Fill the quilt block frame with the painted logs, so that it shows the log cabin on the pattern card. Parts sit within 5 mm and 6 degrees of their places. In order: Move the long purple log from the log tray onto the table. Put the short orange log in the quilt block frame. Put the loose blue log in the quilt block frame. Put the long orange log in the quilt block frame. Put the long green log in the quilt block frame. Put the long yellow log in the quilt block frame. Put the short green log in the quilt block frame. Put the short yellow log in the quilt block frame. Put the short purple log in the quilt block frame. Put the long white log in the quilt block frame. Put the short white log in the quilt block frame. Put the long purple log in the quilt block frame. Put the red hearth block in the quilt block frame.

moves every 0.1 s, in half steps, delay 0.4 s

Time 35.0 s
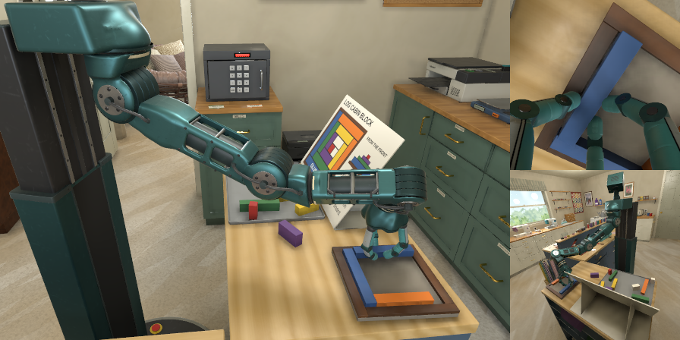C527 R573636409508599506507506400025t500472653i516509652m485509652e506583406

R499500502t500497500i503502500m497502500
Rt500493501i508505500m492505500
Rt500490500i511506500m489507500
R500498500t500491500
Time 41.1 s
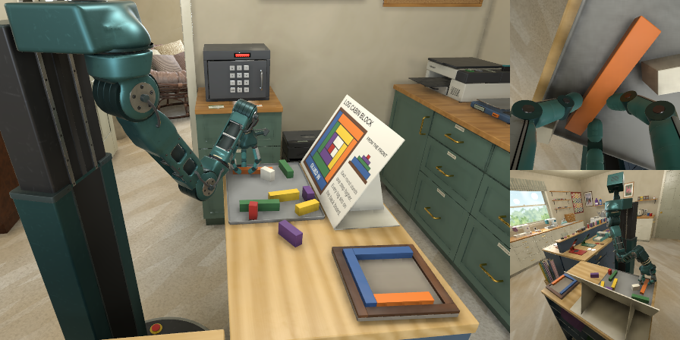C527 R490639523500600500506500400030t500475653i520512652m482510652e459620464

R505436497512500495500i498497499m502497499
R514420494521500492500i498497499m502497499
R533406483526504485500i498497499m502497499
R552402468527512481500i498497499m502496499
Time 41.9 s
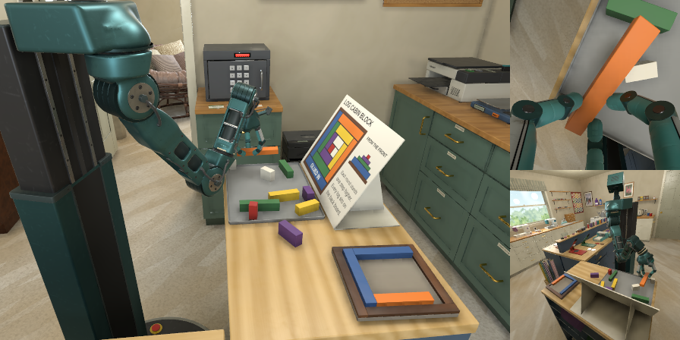C527 R496618521509598516504516401030t500475653i520512652m482510652e464617465

R591462422500552485500i498496499m501496499
R589468415498556487500i499496499m501496499
R585474409497556489500i499496499m501496499
R580476405495556488500i499496499m501496499
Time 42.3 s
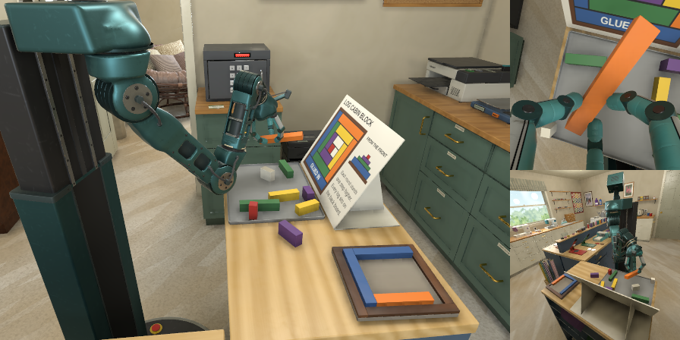C527 R515603508529593521481527405030t500475653i520512652m482510652e472614463

R573478399493558489500i499496499m501496499
R568480396490556491500i499496499m501496499
R564482390490556491500i499496499m501496499
R558482386488556492500i499496499m501496499
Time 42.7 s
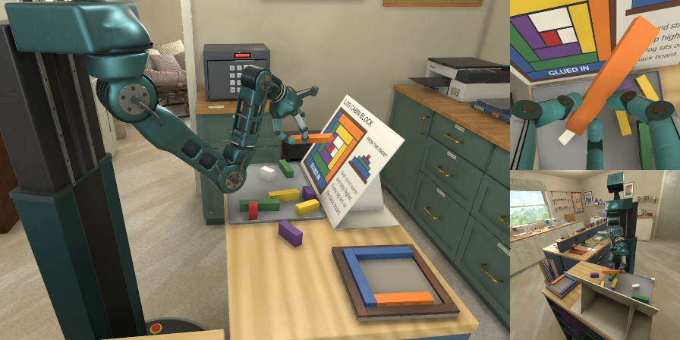C527 R535596489543590505447530420030t500475653i520512652m482510652e479611459

R553484384485554493500i499496499m501496499
R549486383485552495500i499496499m501497499
R547488383482550497500i499496499m501497499
R550492381482546498500i499496499m501496499
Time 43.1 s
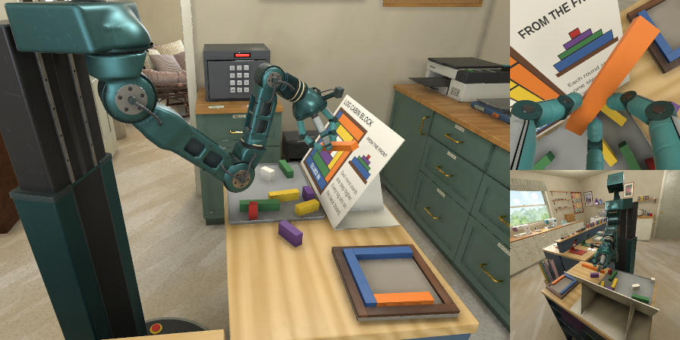C527 R550592465546587481421530447030t500475653i520512652m482510652e485608456

R555500385480536502500i499496499m501496499
R562510387481528507500i499496499m501496499
R572528397488518513500i499496499m501496499
R579548409495506517500i499496499m501496499
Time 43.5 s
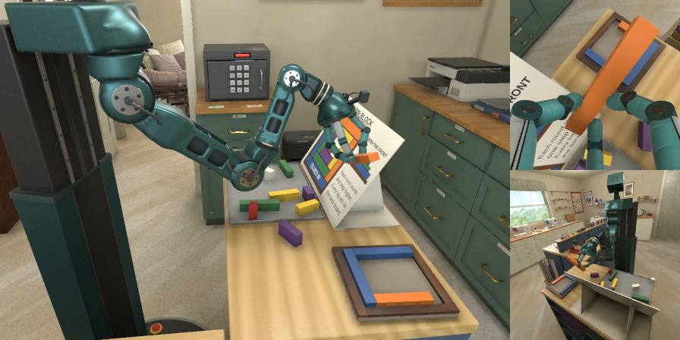C527 R560588439536582456407528477030t500475653i520512652m482510652e492604450

R578570426507496519500i499496499m501496499
R573590439521490519500i499496499m501496499
R559606451536486520500i499496499m501496499
R545614462547486519500i499496499m501496499
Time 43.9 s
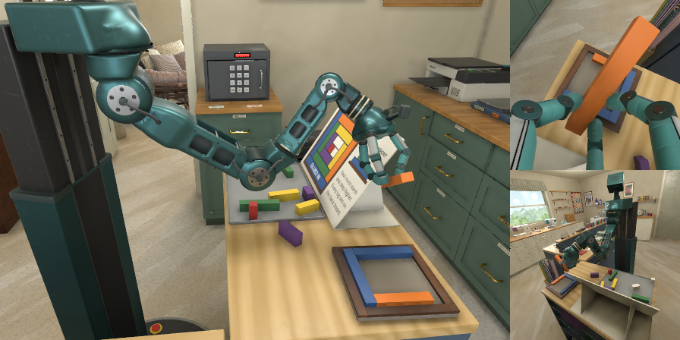C527 R574592415520579442402519493030t500475653i520512652m482510652e499598441

R527610468556494515500i499496499m501497499
R508598473560500510500i499496499m501497499
R498570480550504507500i499496499m501497499
R493540487534506504500i499496499m501497499
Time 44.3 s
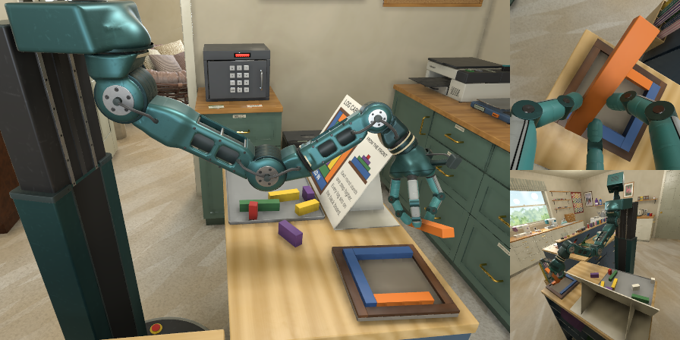C527 R589612403509591459401505488030t500475653i520512652m482510652e505590428

R495518496519504500500i499496499m501497499
Ri499496499m501497499
R499502502i499496499m501497499
Rt500507497i499496499m501497499
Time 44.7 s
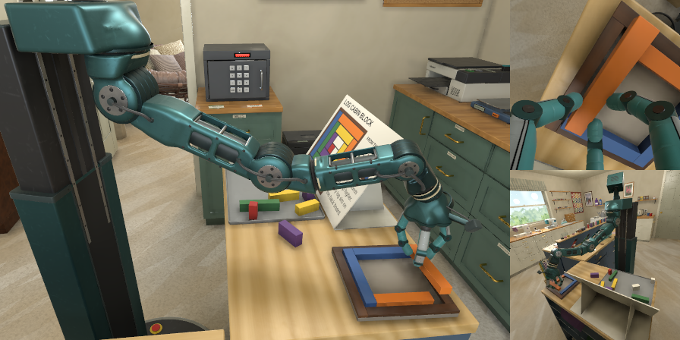C527 R590630398501600496400500491030t500475653i520512652m482510652e508583413

Ri499496499m501497499
Ri499496499m501497500
R501502503498500499500i499496499m501497499
R502504507496500499500i499496499m501497499
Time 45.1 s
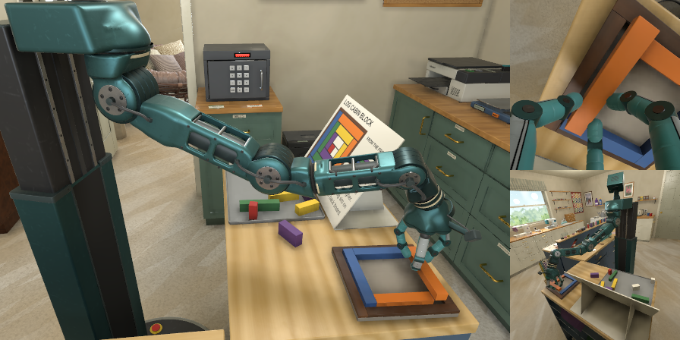C527 R590632398501600501400501492030t500475653i520512652m482511652e508582411

R503504509i499496499m501496499
R503504505498502499500i499496499m501497499
R500504500i499496499m501497499
R499506497i499496499m501497499
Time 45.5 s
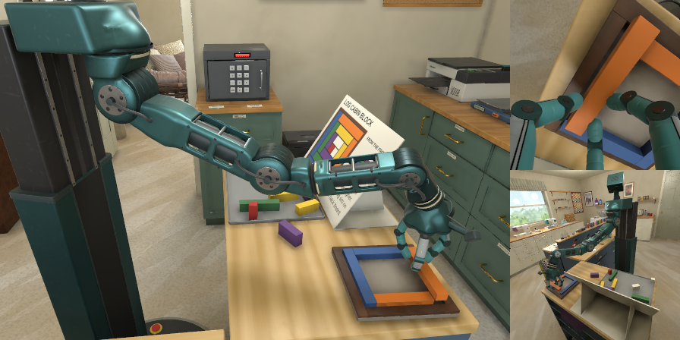C527 R590632398502600500400502492030t500475653i520512652m482511652e507582411

R498506499i499496499m501497499
R497508501i499496499m501497499
R497508503i499496499m501497499
R499506502i499496499m501497499
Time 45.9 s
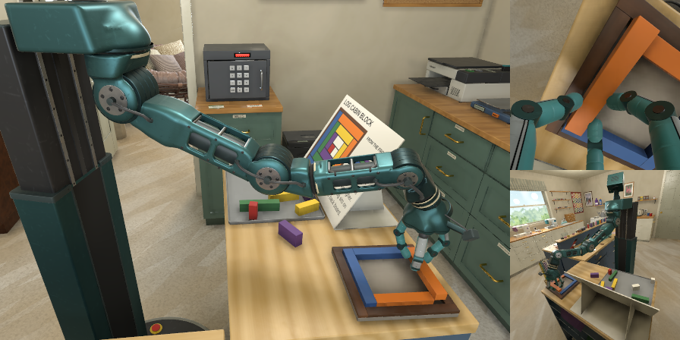C527 R590633399502600499400502493030t500475653i520512652m482511652e507583412

R500508500i499496499m501497499
R500508500i499496499m501497500
R500508500i499496499m501497500
R500508500i499496499m501497499
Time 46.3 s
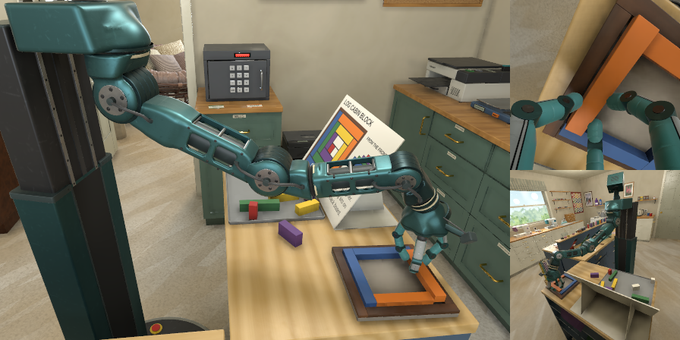C527 R590635399502600499400502493030t500475652i520512652m482511652e507584412

R502508501t500503499i499498499m501498499
R502506501t500499500i499500500m500500499
Ri501500500m499501500
R502504501t500498500i502501500m498501500
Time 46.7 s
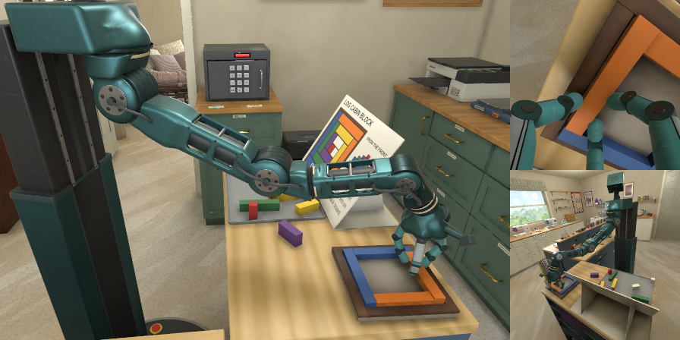C527 R590637399502600499400502492030t500475652i520512652m482511652e507584412

R502502501t500497500i502501500m498501500
R500500500t500496500i503502500m497502500
R500500500t500495500i505503500m493504500
Rt500495500i503502500m494503500
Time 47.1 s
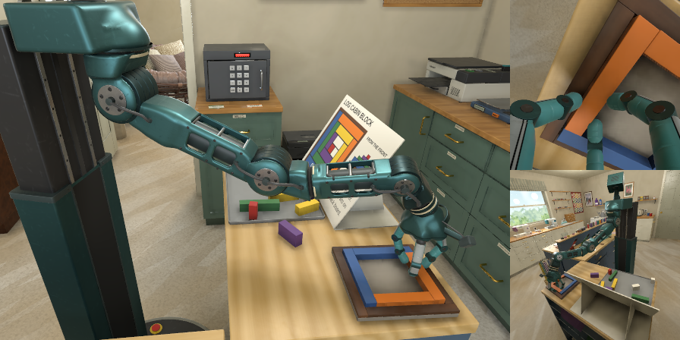C527 R590637399502600499400502493032t500474652i521512652m481511652e507584412

Rt500495501
hold
Rm500500501
R500496500
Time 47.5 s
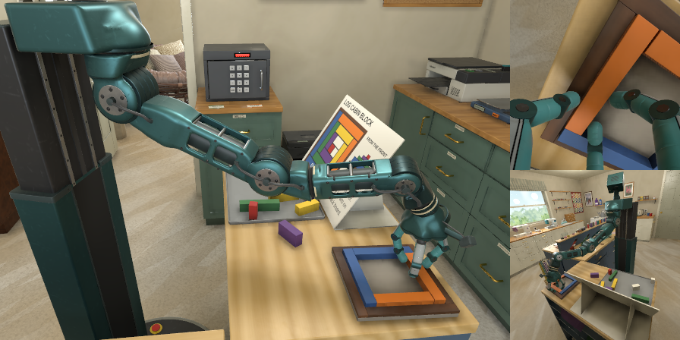C527 R590637399502600499400502493041t500470652i525514652m476514652e507584412

R500486500t500500501e500488500
R500472500t500502500e500472500
R500456500t500503500e500462500
R500450500t500502499e500462500
R500458500e500464500
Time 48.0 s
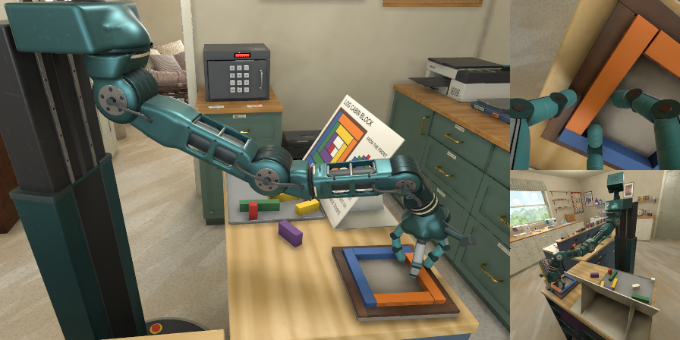C527 R590637399502600499400502493046t500467653i526515652m474515653e507584412

R500464500e498466499
R500468500e498466499
R500468500e498466499
R500466500e498466499
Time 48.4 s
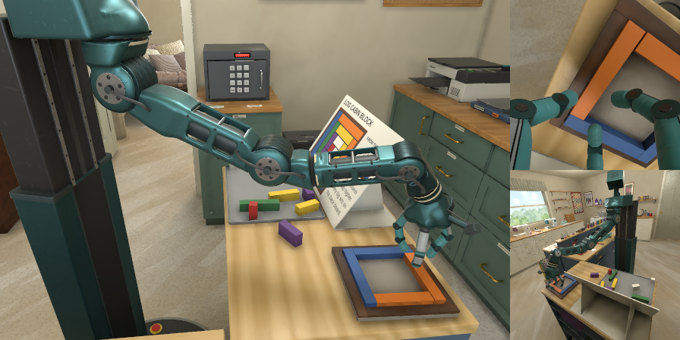C527 R590628399502600499400502493044t500469653i526515652m474515653e507577412

R500466500e498466499
R500464500e498466499
R500466500e498466499
R500468500e498466499
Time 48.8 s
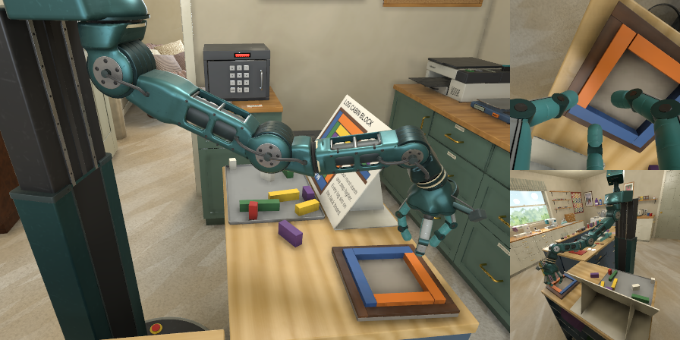C527 R590621399502600499400502493044t500469652i526515652m474515653e507569412

R500472500e498466499
R500480500e498468499
Re496482499
hold
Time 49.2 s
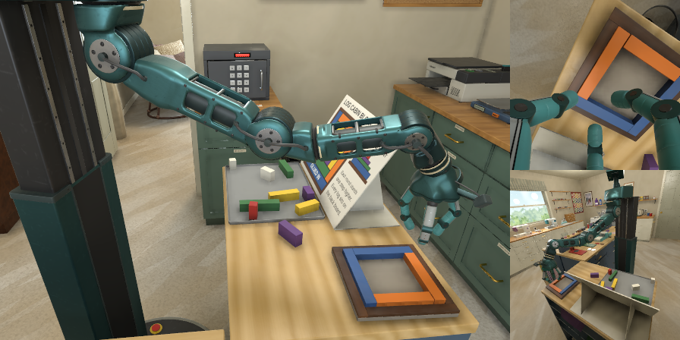C527 R590613399502600499400502493044t500469652i526515652m474515653e507562412

hold
hold
hold
R492492506500496500500t500498500i503501500m498501499
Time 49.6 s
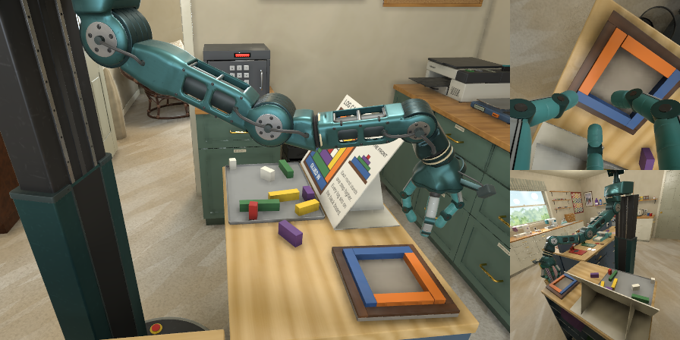C527 R590609399502600499400502493044t500469652i526515652m474515653e507555412

R481488515500490500500
R461492530500480500500m498501500
R441496542500470500500
R419504559499460502500
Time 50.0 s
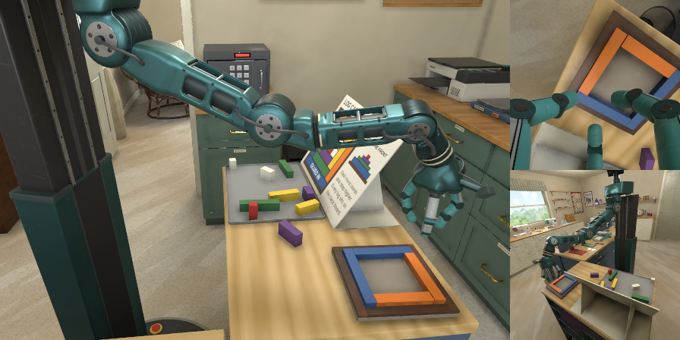C527 R590609399502600499400502492044t500469652i526515652m474515653e507556412

R405508571499454502500
R397514577499450504500
R394516578501448504500
R396518579501446504500
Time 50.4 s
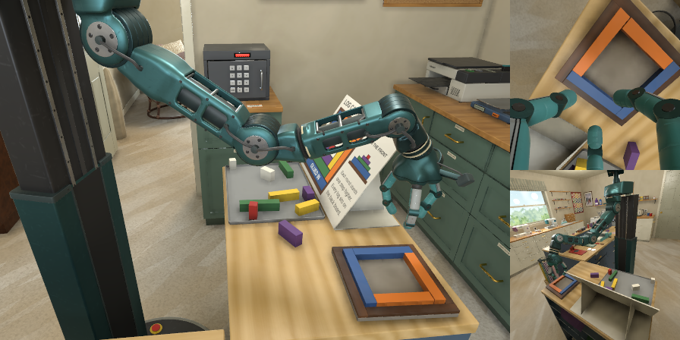C527 R580607406503600499403503475049t500467652i528516652m472516653e501567414

R396520579501448504500
R394522578501448503500
R395524576501448503500
R394526578500448500500
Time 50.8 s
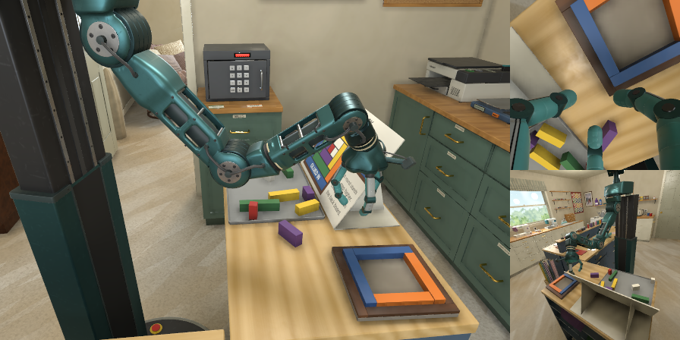C527 R557610423503600499420502441049t500467652i528516652m472516653e487584420

R396526579501448498500
R396528577503448499500
R396532577502448501500
R405532571501452504500
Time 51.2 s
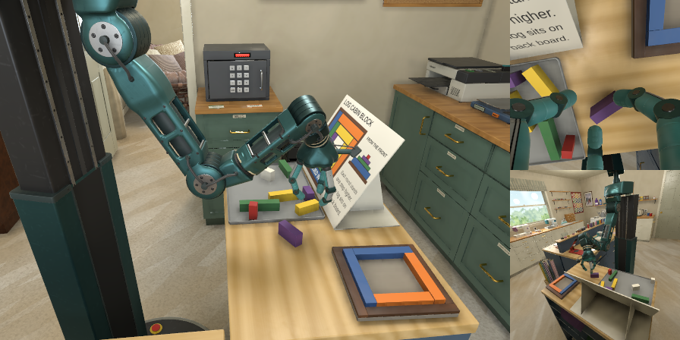C527 R534615439503600499448501414049t500467652i528516652m472516653e472594426

R418532560500458506500
R442530545498470508500
R466526529498482508500
R483516514501492504500
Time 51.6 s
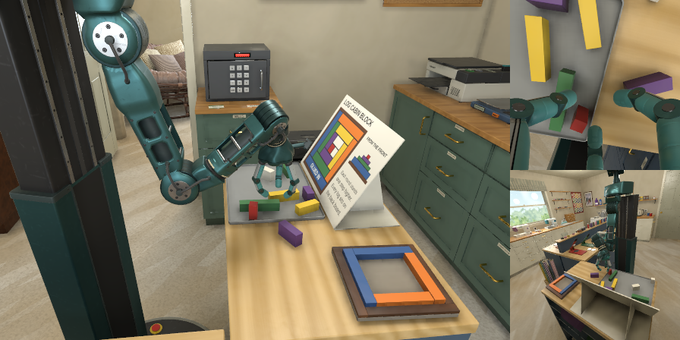C527 R512621456505600501484501401049t500467652i528516652m472516653e454601431

hold
hold
hold
R500510500
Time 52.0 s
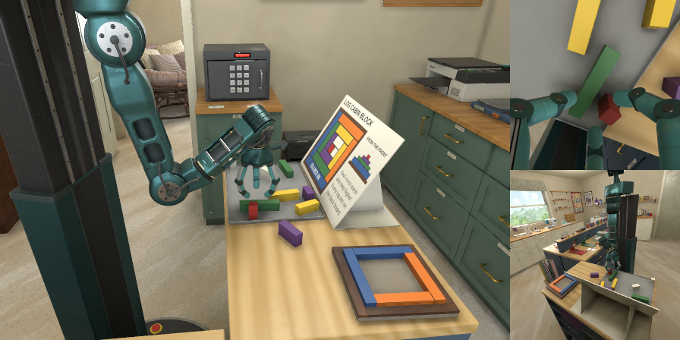C527 R500627464501600499504499400049t500467652i528516652m472516653e446603432

R502518501499500502500
R501526498
R501530498t500502500i498499500m503498500
R500530500t500505500i496498500m505497500
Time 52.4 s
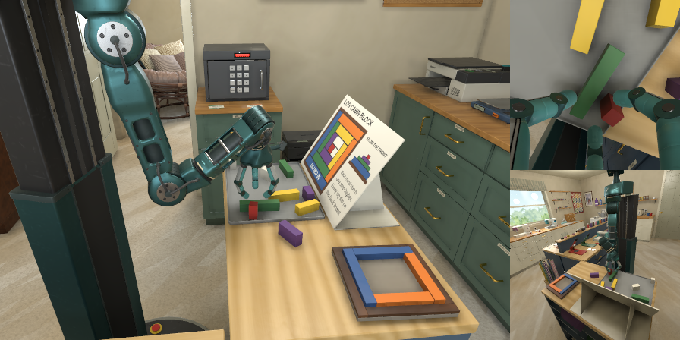C527 R500627464501600500504500400049t500467652i528516652m472516653e446603432

R500526500
R500520500t500505500i496498500m505497500
R500512500t500505500i496498500m505497500
Rt500505500m505497500
